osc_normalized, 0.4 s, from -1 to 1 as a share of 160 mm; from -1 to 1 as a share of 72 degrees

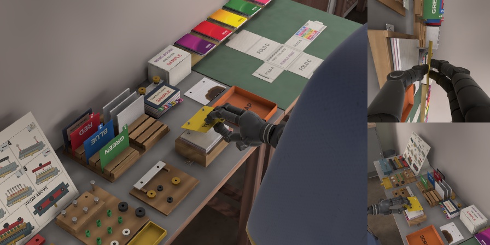R 629 -141 927, 92 29 -26, 25 9 97, 0, tips 0 -9 176, 15 9 177, -15 8 178. Base. Camera -295 657 2028, 59 -44 -67, -59 -81 0

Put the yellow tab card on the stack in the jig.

[0.007, 0.003, -0.067, -0.006, 0.015, 0.000, 1.00, 0.000, 0.000, 0.000, 0.000, 0.000, 0.000, 0.000, 0.000, 0.000, 0.000, 0.000, 0.000]
